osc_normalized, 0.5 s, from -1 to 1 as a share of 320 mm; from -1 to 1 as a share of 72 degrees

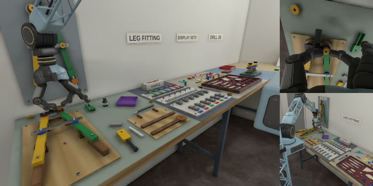R 782 416 59, 1 -2 -100, 1 -100 2, 16, tips 0 -21 158, 30 111 167, 0 18 160, -30 111 167. Camera 140 532 297, 71 -63 -33, -67 -74 -4

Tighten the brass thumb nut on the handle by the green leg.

[0.002, -0.001, 0.007, -0.013, -0.003, 0.309, 0.70, 0.000, -0.016, 0.002, 0.000, 0.006, -0.001, 0.000, 0.018, 0.002, 0.000, 0.006, -0.001]
